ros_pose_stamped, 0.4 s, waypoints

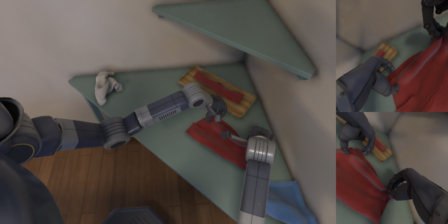R 619 -177 58, 10 0 -100, 97 22 10, 0, tips 17 42 124, 24 55 124, 6 51 126, -10 43 56, -22 42 51. L 650 3 35, 0 0 -100, -96 29 0, 43, tips 15 -18 124, 24 -76 125, 7 -75 125, -10 -40 66, -22 -39 60. Base. Camera 163 -210 776, 41 42 -81, 67 -74 -5
right_pose: {position: {x: 0.6193, y: -0.1771, z: 0.0576}, orientation: {x: 0.625, y: 0.779, z: 0.030, w: 0.039}}
right_gripper: {position: 0.0000}
right_thumb: {thumb_x: 0.0167, thumb_y: 0.0418, thumb_z: 0.1243}
right_index: {index_x: 0.0240, index_y: 0.0549, index_z: 0.1242}
right_middle: {middle_x: 0.0060, middle_y: 0.0513, middle_z: 0.1255}
right_ring: {ring_x: -0.0105, ring_y: 0.0430, ring_z: 0.0558}
right_little: {little_x: -0.0220, little_y: 0.0418, little_z: 0.0507}
left_pose: {position: {x: 0.6504, y: 0.0027, z: 0.0348}, orientation: {x: -0.597, y: 0.802, z: 0.001, w: 0.002}}
left_gripper: {position: 0.0430}
left_thumb: {thumb_x: 0.0151, thumb_y: -0.0176, thumb_z: 0.1242}
left_index: {index_x: 0.0240, index_y: -0.0759, index_z: 0.1254}
left_middle: {middle_x: 0.0066, middle_y: -0.0752, middle_z: 0.1255}
left_ring: {ring_x: -0.0100, ring_y: -0.0404, ring_z: 0.0656}
left_little: {little_x: -0.0215, little_y: -0.0392, little_z: 0.0597}
base: {forward: 0.0000, left: 0.0000, turn_left: 0.000}

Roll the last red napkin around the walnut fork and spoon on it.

right_pose: {position: {x: 0.6195, y: -0.1772, z: 0.0575}, orientation: {x: 0.625, y: 0.779, z: 0.031, w: 0.039}}
right_thumb: {thumb_x: 0.0176, thumb_y: 0.0629, thumb_z: 0.1146}
right_index: {index_x: 0.0222, index_y: 0.0476, index_z: 0.1213}
right_middle: {middle_x: 0.0055, middle_y: 0.0409, middle_z: 0.1192}
right_ring: {ring_x: -0.0102, ring_y: 0.0426, ring_z: 0.0558}
right_little: {little_x: -0.0216, little_y: 0.0417, little_z: 0.0506}
left_pose: {position: {x: 0.6554, y: 0.0008, z: 0.0356}, orientation: {x: -0.597, y: 0.802, z: 0.002, w: 0.001}}
left_gripper: {position: 0.0337}
left_thumb: {thumb_x: 0.0151, thumb_y: -0.0214, thumb_z: 0.1242}
left_index: {index_x: 0.0239, index_y: -0.0711, index_z: 0.1255}
left_middle: {middle_x: 0.0066, middle_y: -0.0708, middle_z: 0.1255}
left_ring: {ring_x: -0.0100, ring_y: -0.0404, ring_z: 0.0654}
left_little: {little_x: -0.0210, little_y: -0.0391, little_z: 0.0595}
